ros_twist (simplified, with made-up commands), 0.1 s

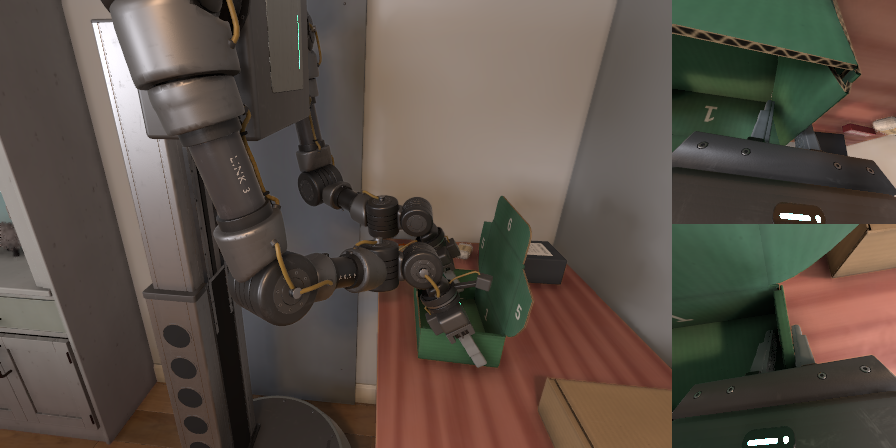R 500 -104 24, 56 -15 -81, 0 -98 18, 23. L 500 120 45, 54 5 -84, 3 100 7, 27. Base. Camera 305 -663 513, -12 92 -38, 99 14 0

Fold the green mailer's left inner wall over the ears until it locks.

right_twist: {linear: {x: 0.000, y: -0.001, z: 0.003}, angular: {x: 0.00, y: 0.00, z: 0.00}}
right_gripper: {position: 0.020}
left_twist: {linear: {x: 0.008, y: 0.013, z: -0.052}, angular: {x: 0.37, y: -0.06, z: -0.04}}
left_gripper: {position: 0.018}
cmd_vel: {linear: {x: 0.000, y: 0.000}, angular: {z: 0.00}}
